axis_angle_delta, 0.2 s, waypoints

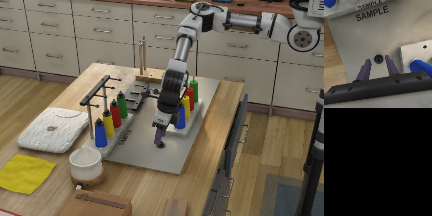R 640 384 46, 21 0 -98, 1 -100 0, 40. Base. Camera 234 1516 897, 28 -80 -52, -95 -33 -1

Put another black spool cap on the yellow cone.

position: 0.0 0.0 -1.7; rotation: -0.06 -0.98 0.19 0.7
base: 0.0 0.0 0.1
